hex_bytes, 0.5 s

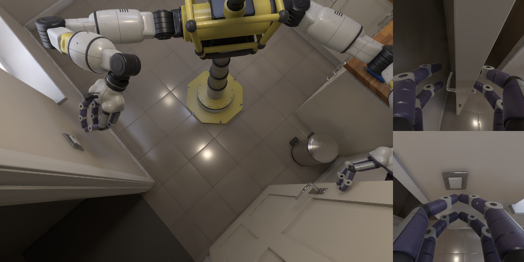R -471 990 271, -59 62 -52, -66 0 75, 0, tips 29 -11 234, 29 11 234, -29 11 234, -29 -11 234. L 652 1012 -23, -56 53 -64, -75 -1 66, 90, tips 29 58 234, 29 -58 234, -29 -58 234, -29 58 235. Camera 2232, -1 97 24, 100 1 0

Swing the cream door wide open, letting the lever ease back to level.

800800800800800800FF480080080080080E80680080080080080080080D7278157D57F180F8D7800800800800800800800800800800800800
